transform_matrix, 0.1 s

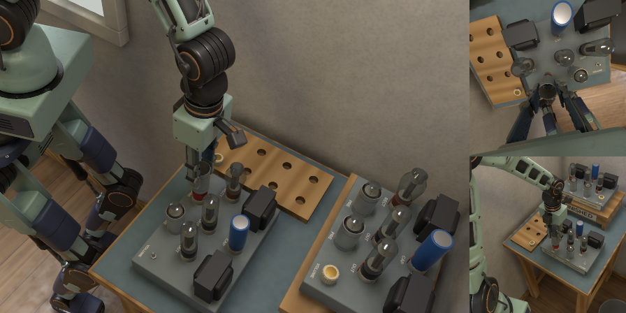R 429 -100 142, 0 0 -100, -32 -95 0, 35. Base. Camera 545 -605 833, -7 63 -78, 97 21 8
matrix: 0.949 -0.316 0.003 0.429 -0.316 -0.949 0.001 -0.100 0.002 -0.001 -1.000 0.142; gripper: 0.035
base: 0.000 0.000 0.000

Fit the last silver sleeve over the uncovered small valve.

matrix: 0.948 -0.317 0.007 0.429 -0.317 -0.948 0.001 -0.100 0.006 -0.003 -1.000 0.136; gripper: 0.000
